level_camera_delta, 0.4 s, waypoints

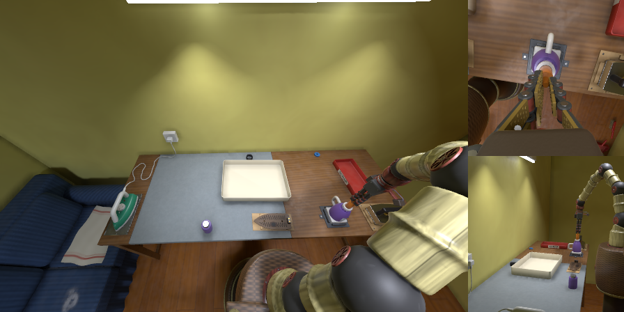R 607 729 328, -1 100 3, 97 0 24, 9. Base. Camera 968, 0 77 64, 100 0 0

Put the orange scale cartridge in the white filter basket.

R498542500500500500491 B500500500
